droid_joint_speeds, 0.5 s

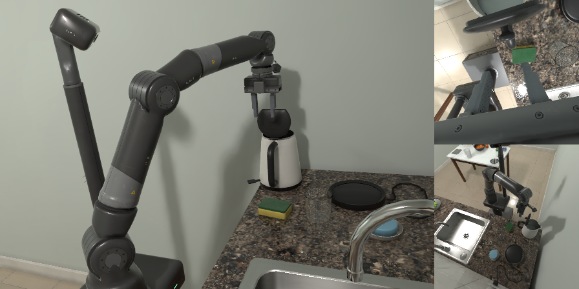R joints -48 22 17 65 -6 94 -26, 356 500 308, -1 -1 -100, 100 -2 -1, 46. Camera 669 -656 657, -37 86 -35, 93 35 -10

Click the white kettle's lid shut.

[-0.09, 0.26, 0.00, -0.26, -0.07, 0.00, 0.05, 0.58]
